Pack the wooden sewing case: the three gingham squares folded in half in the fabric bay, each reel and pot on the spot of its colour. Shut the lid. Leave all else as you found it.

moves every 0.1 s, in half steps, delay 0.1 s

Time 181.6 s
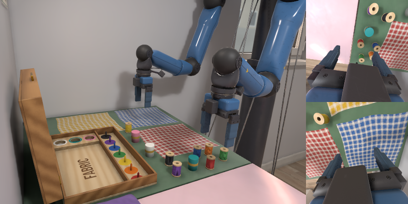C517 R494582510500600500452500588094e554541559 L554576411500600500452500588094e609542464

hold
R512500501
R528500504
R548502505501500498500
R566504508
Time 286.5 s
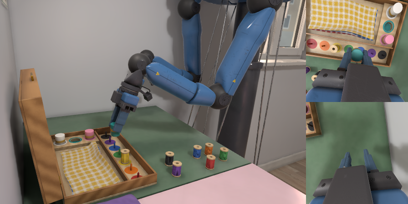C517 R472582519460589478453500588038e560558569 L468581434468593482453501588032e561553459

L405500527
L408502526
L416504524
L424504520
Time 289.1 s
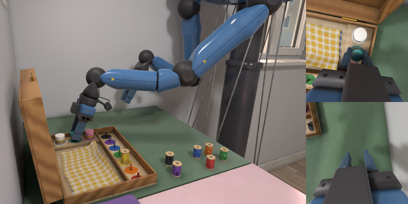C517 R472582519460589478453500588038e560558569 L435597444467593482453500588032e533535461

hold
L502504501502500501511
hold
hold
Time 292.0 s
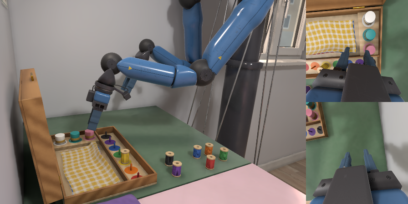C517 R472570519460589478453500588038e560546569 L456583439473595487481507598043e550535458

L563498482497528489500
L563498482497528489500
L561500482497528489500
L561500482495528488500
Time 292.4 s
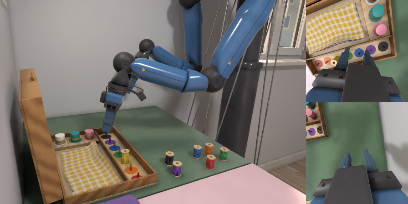C517 R472570519460589478453500588038e560546569 L470583435478597491503510599043e560539458

L559500481495528488500
L559500483497528489500
L559500481497528489500
L557500481498528491500
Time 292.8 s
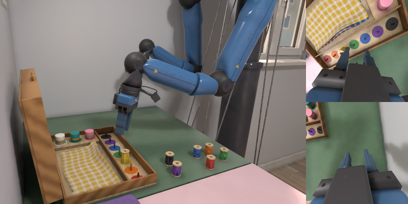C517 R472570519460589478453500588038e560546569 L481583432483598492523512597043e565542457

L557502481500528492500
L559502481500528492500
L562502480500528492500
L562504478500530492500
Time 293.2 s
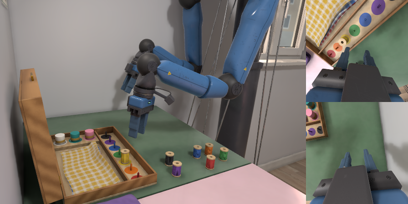C517 R472570519460589478453500588038e560546569 L494583427488599495544510589043e573544457

L562504478500530492500
L560506479500528492500
L555506480500528492500
L551508481500530492500
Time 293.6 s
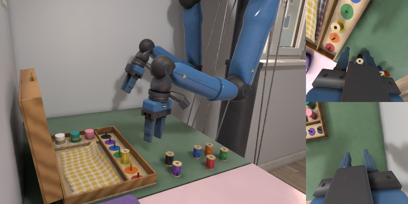C517 R472570519460589478453500588038e560546569 L509585422493600498566506575043e582546459

L546510484500530492500
L539510486500528492500
L532512488502528494500
L525516492502528494500
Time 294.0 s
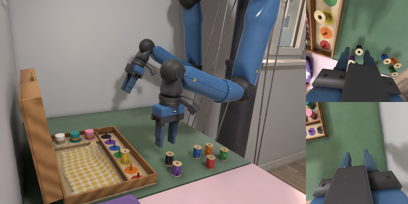C517 R472570519460589478453500588038e560546569 L518587419498600500581502558043e586547459

L516532496499520496500
L509546496499512498500
L505546497
L502536499500504500500
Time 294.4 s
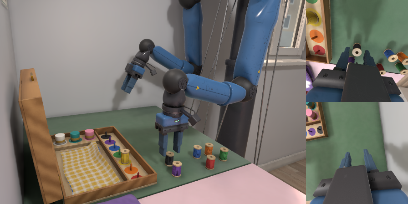C517 R472570519460589478453500588038e560546569 L521596418500600500587500549043e588547460

L502518501
hold
L500500500
hold
L500500500500500500478
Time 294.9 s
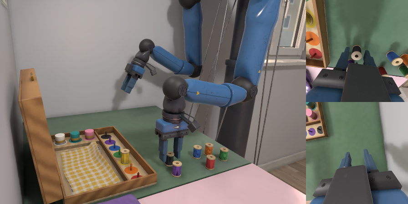C517 R472570519460589478453500588038e560546569 L521598418500600500588500548043e588547461

hold
hold
hold
hold
hold
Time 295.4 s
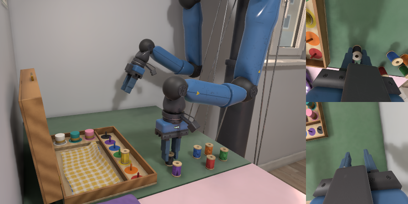C517 R472570519460589478453500588038e560546569 L521598418500600500588500548026e588547461

hold
L500498500500500500494
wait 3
L499478502
L499456502
L497446503
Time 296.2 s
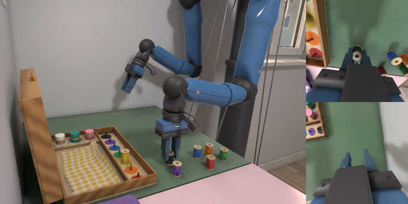C517 R472570519460589478453500588038e560546569 L521595418500600500588500548026e588547460

L492450506
L475464516
L456476529
L440484543
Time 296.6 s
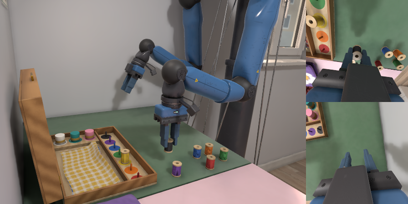C517 R472570519460589478453500588038e560546569 L518586420500600499588500548026e585546459

L427488552
L419492558
L414492561
L417494558
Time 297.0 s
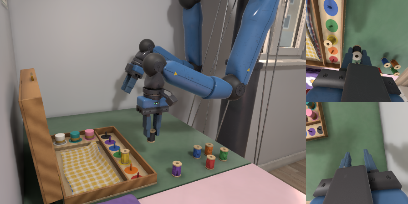C517 R472570519460589478453500588038e560546569 L500583433501600499588500548026e572544458

L422498555
L422500555
L420500556
L419500558
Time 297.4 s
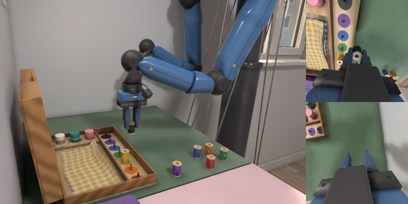C517 R472570519460589479453500588038e560546569 L482583445501600499588500548026e557539459

L422502557
L430504551
L438506543
L456510531
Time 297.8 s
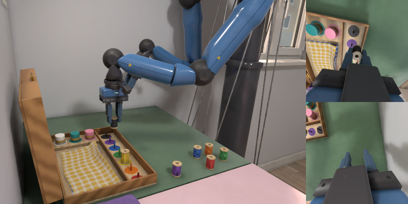C517 R472570519460589478453500588038e560546569 L466584457501600499588500548026e544531463

L474516520
L487526509
L495530505
L498518501
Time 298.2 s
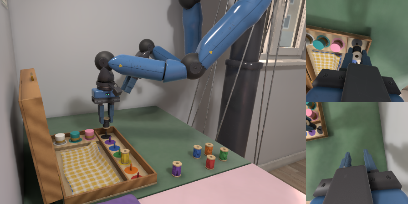C517 R472570519460589478453500588038e560546569 L460589461501600500588500548026e540528464

hold
L501500498
hold
L502500501
hold
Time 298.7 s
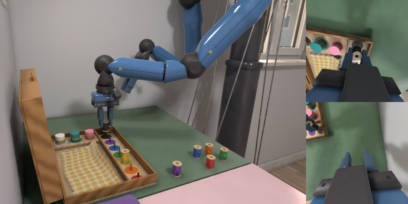C517 R472570519460589478453500588038e560546569 L460590461500600500588500548026e540528464

hold
L502504501
L502508501
L502508501
L500508500
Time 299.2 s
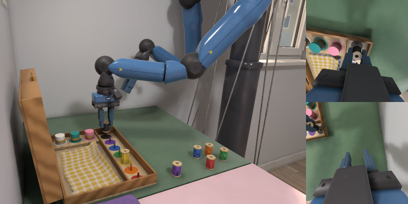C517 R472570519460589478453500588038e560546569 L461591461500600500588500548026e540528464

L500508500
L500508500
L500508500
L500508500
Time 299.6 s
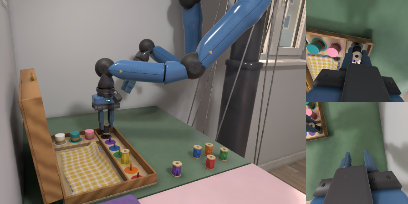C517 R472570519460589478453500588038e560546569 L461593461500600500588500548026e540528464

L500508500
L500508500
L500508500
L500508500
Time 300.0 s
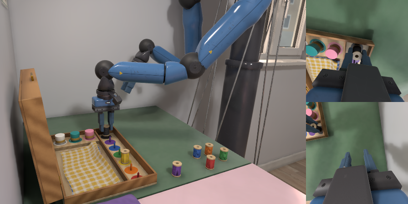C517 R472570519460589478453500588038e560546569 L460595461500600500588500548026e540528464

L500508500
L500506500
hold
L502502501
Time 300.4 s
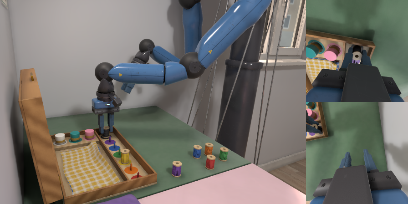C517 R472570519460589478453500588038e560546569 L460597461500600500588500548026e540528464

hold
hold
L502502501500500500514
hold
hold
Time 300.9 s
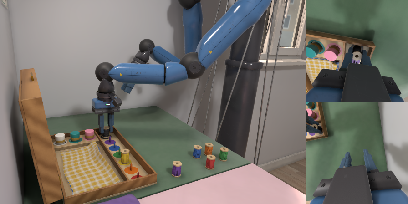C517 R472570519460589478453500588038e560546569 L460597461500600499588501548026e540528464

hold
hold
hold
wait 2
L500494500
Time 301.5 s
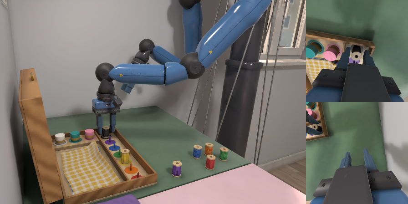C517 R472570519460589478453500588038e560546569 L461597461500600500588500548040e540528464

L500486500
L500476500
L500468500
L503466497
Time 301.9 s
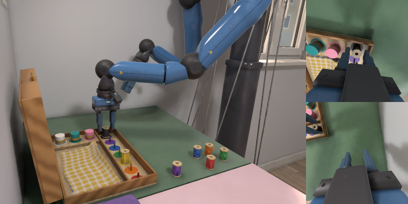C517 R472570519460589478453500588038e560546569 L461592461500600500588500548040e541529464

L506468493
L508474492
L508482494
L505490495
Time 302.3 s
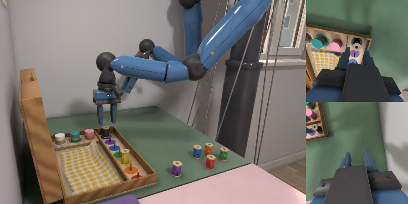C517 R472570519460589478453500588038e560546569 L462586460500600500588501548040e542530463

hold
hold
hold
hold
L513498489
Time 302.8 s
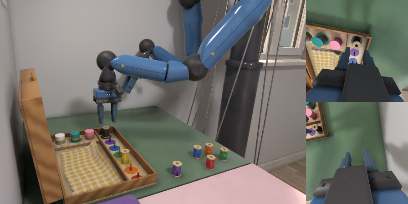C517 R472570519460589478453500588038e560546569 L462586459500600500588500548040e542530463

L530496475
L541496464
L550496456
L556496449
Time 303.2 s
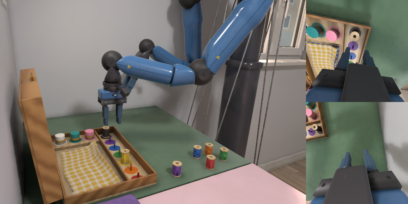C517 R472570519460589478453500588038e560546569 L471585452500600500588501548040e550535461

L560496448501500498500
L560498448
L558500448
L560500448
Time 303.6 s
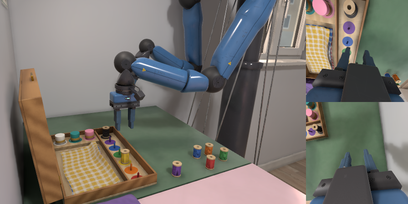C517 R472570519460589478453500588038e560546569 L484585440500600500588500548040e561540458

L561500446
L561500444
L564500443
L569502440
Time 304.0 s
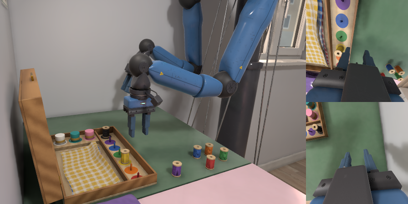C517 R472570519460589478453500588038e560546569 L498585428500600500588500548040e571543456

L574504436
L575506434
L572506437
L564508443
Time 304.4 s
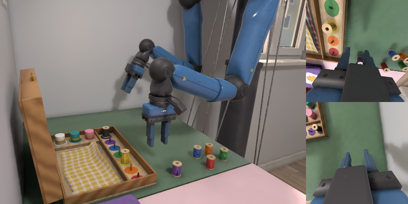C517 R472570519460589478453500588038e560546569 L514586414500600500588500548040e580545455

L556510449500500500500
L544512460
L531516471
L519530485
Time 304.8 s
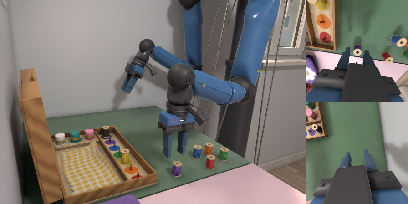C517 R472570519460589478453500588038e560546569 L524589405500600501588500548040e584546455

L510544493
L505544497
L502536501
L500520500
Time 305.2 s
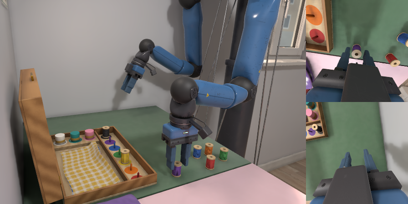C517 R472570519460589478453500588038e560546569 L526598404500600501588500548040e585546456

hold
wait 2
L500498500500500500481
hold
hold
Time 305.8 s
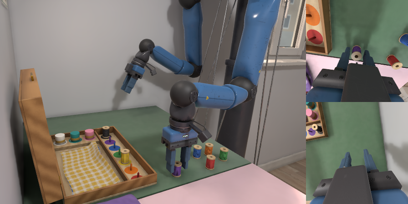C517 R472570519460589478453500588038e560546569 L526598404500600500588500548038e585546456

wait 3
L500500500500500500494
hold
hold
L499480502
L499458502
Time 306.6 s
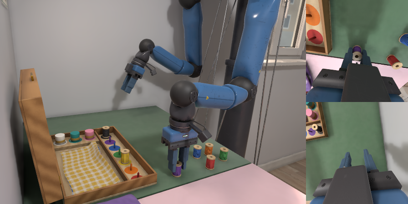C517 R472570519460589478453500588038e560546569 L526598404500600500588500548026e585546456

L498448501
L493450504
L482462514
L470478525
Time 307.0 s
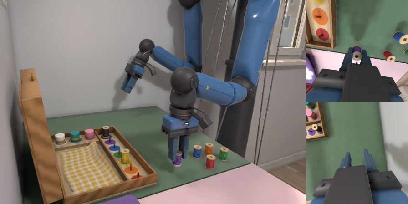C517 R472570519460589478453500588038e560546569 L524587405500600500588500548026e583546455

L455486535
L441488546
L431490553
L426492558
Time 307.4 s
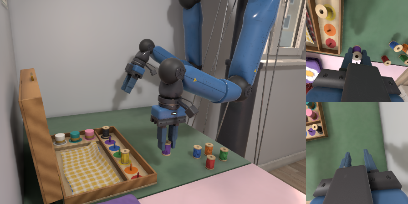C517 R472570519460589478453500588038e560546569 L513584414500600500588500548026e577545455

L425494560
L426496558
L429498555
L434498552
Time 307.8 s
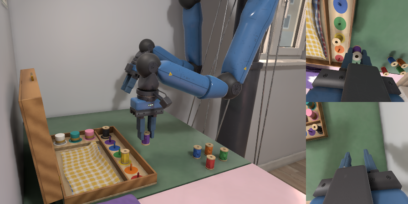C517 R472570519460589478453500588038e560546569 L497583426501600500588499548026e567542455

L431500553
L428502557
L429502555
L433502554
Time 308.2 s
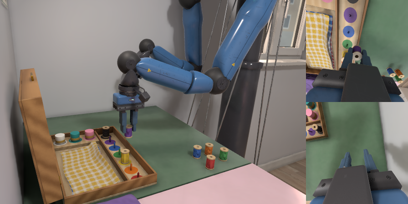C517 R472570519460589478453500588038e560546569 L481584438501600500588499548026e556537457

L441504548
L449506540
L465512528
L479518517
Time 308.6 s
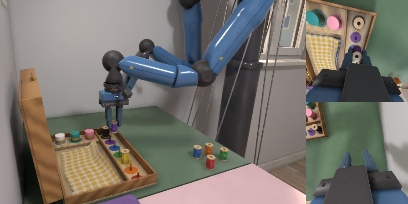C517 R472570519460589478453500588038e560546569 L468585448500600500588499548026e547533459

L490524507
L495526503
L498518501
hold
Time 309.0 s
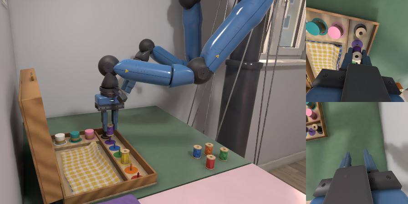C517 R472570519460589478453500588038e560546569 L466590450500600500588499548026e545532459

hold
hold
hold
L502502501
L504506501
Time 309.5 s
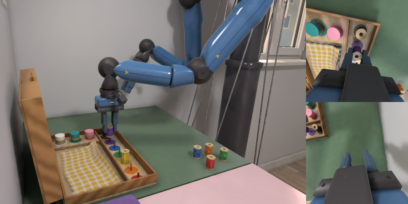C517 R472570519460589478453500588038e560546569 L466591450500600500588500548026e546532459

L502508501
L500508500
L500510500
L500510500
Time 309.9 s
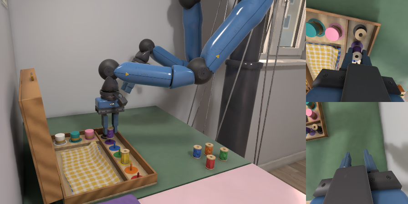C517 R472570519460589478453500588038e560546569 L466593450500600500588500548026e546532459

L500510500
L500510500
L502510501
L500510500
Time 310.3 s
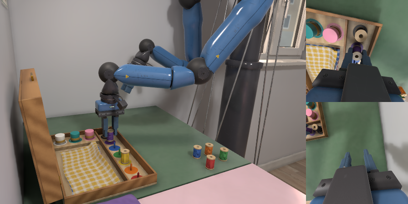C517 R472570519460589478453500588038e560546569 L467595450500600500588500548026e546532459

L500510500
L500508500
hold
hold
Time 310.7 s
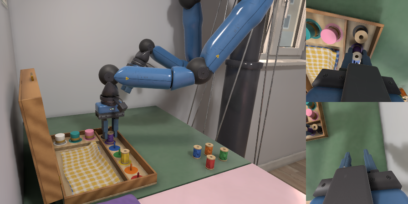C517 R472570519460589478453500588038e560546569 L466597450500600500588500548026e546532459

L500502500500500500511
hold
hold
hold
hold
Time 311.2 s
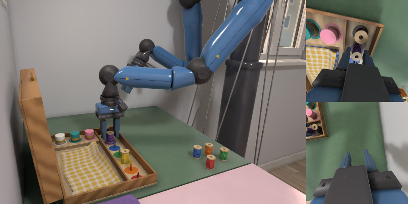C517 R472570519460589478453500588038e560546569 L466597450500600500588500548037e546532459

hold
L502494501
L500486500
L500476500
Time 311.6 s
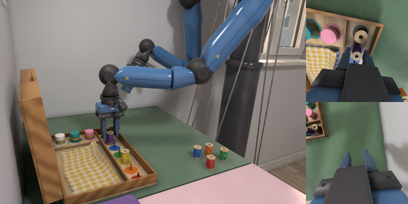C517 R472570519460589478453500588038e560546569 L467596450500600500588500548037e546532459

L500468500
L504466499
L509468498
L511476497
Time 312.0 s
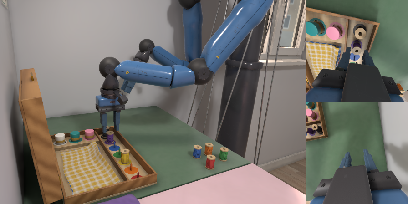C517 R472570519460589478453500588038e560546569 L467589450500600500588500548037e547533459

L511484497
L509490498
hold
L500498500
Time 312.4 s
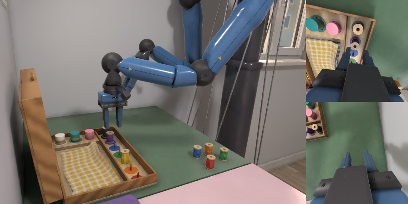C517 R472570519460589478453500588038e560546569 L469586449500600500588500548037e548534459

hold
hold
L518498497
L538496492
L555494488
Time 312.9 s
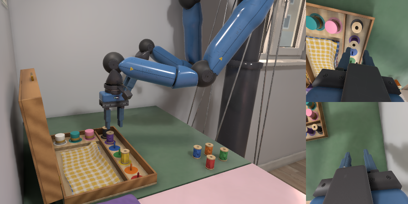C517 R472570519460589478453500588038e560546569 L473586448500600500588500548037e552536459

L566494485
L576496482
L580496481
L580498481
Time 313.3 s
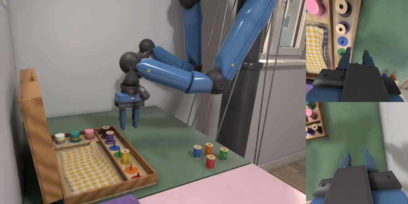C517 R472570519460589478453500588038e560546569 L489585445500600500588500548037e566542460

L580500483
L582500481499500498500
L582500481
L588500481
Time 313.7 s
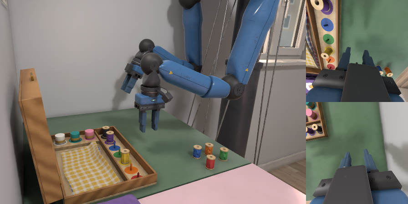C517 R472570519460589478453500588038e560546569 L507585441500600500588500548037e582546461

L593502478
L598504478
L598506478
L593508478
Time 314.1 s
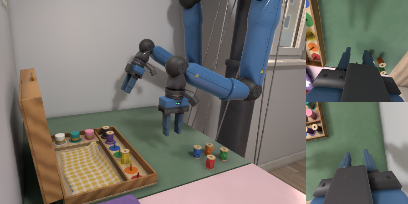C517 R472570519460589478453500588038e560546569 L528585436500600500588500548037e599547467

L584510482
L564514485
L547518488
L529530494
